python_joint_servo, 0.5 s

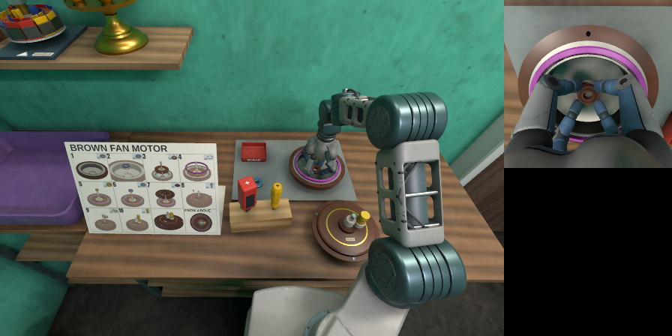R joints 33 -50 41 90 0 49 -38, 619 32 854, 0 0 -100, 59 81 0, 35, tips 0 -27 157, 28 0 157, 0 27 157, -27 0 158. Torso joints 590. Base. Head 9 51. Camera 15 175 1556, 62 10 -78, 16 -99 0
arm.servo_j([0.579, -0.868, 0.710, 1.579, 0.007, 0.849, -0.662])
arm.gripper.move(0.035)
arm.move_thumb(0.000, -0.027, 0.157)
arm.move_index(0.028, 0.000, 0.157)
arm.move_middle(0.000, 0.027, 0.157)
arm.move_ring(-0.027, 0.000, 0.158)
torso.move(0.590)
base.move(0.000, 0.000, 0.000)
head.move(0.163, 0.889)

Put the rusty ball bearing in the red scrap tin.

arm.servo_j([0.578, -0.865, 0.717, 1.575, 0.006, 0.850, -0.663])
arm.gripper.move(0.006)
arm.move_thumb(0.000, 0.012, 0.130)
arm.move_index(-0.027, 0.000, 0.110)
arm.move_middle(0.000, -0.028, 0.110)
arm.move_ring(0.028, 0.000, 0.110)
head.move(0.161, 0.888)
